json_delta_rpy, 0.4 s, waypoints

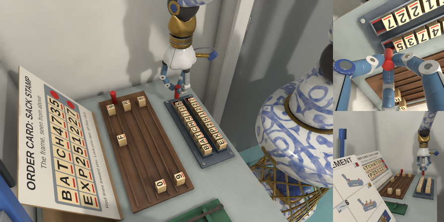R 364 -247 94, 0 -1 -100, 84 55 0, 13, tips 0 -15 146, 13 7 146, -12 6 146. Base. Camera 627 233 568, -29 -62 -73, -91 42 1

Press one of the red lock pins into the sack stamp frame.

{"arm": {"position": {"x": 1.2, "y": 0.8, "z": -18.2}, "rotation": {"roll": 0.5, "pitch": 1.3, "yaw": 0.0}, "grip": 0.00, "thumb": {"thumb_x": 0.0, "thumb_y": 14.1, "thumb_z": -7.1}, "index": {"index_x": -18.3, "index_y": -10.8, "index_z": -11.3}, "middle": {"middle_x": 18.2, "middle_y": -10.5, "middle_z": -11.8}}, "base": {"forward": 0.2, "left": 0.3, "turn_left": 0.0}}
